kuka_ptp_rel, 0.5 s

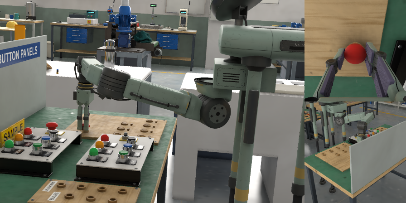R joints -28 105 89 94 75 90 113, 726 -188 34, 0 -1 -100, -1 100 -1, 42. Torso joints 619. Base. Camera 253 1642 532, 11 -97 -20, -99 -12 6

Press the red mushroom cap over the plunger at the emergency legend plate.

PTP_REL {A1 -0.14, A2 0.65, A3 -0.75, A4 -0.17, A5 -0.69, A6 0.70, A7 0.13}
GRIP(32.7)
